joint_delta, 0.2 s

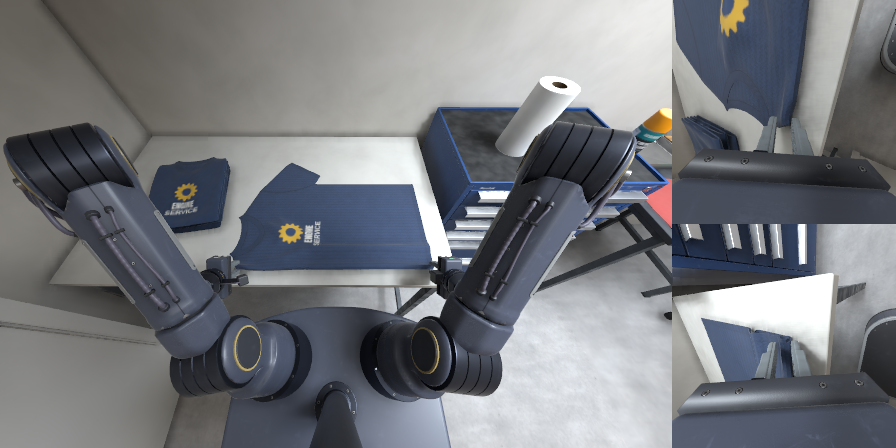R joints 6 39 -46 149 -43 -55 -89, 313 -316 851, 60 0 -80, -80 0 -60, 20. L joints 9 36 -44 148 -45 -52 -90, 314 325 852, 60 -1 -80, -80 1 -60, 20. Torso joints 536. Base. Head 0 57. Camera 42 0 1536, 54 0 -84, 0 -100 0

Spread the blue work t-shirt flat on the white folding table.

R456424472492460623539503 L464430479492460616540503 B500500500
